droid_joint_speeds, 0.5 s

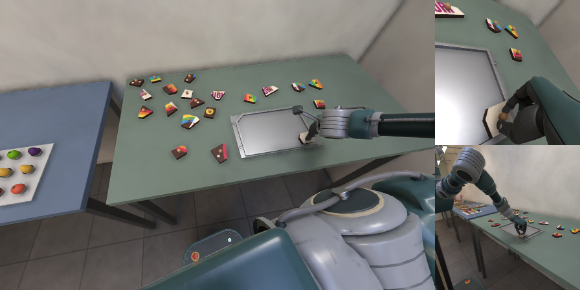R joints 31 107 -71 125 31 -55 113, 325 -502 38, 2 -1 -100, 53 -85 2, 4, tips 16 33 124, 16 60 126, 6 45 65, -10 42 58, -21 41 52. Torso joints 715. Base. Head -22 58. Camera 115 -32 572, 49 -19 -85, -38 -93 0

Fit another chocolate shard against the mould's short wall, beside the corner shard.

[0.02, 0.07, 0.14, -0.05, 0.25, 0.02, -0.21, 0.86, -0.002, -0.012, 0.000, -0.002, 0.015, 0.000, 0.000, -0.004, 0.008, -0.001, -0.001, 0.007, -0.001, -0.002, 0.004, 0.000, 0.000, 0.000, 0.000, 0.00, 0.00]
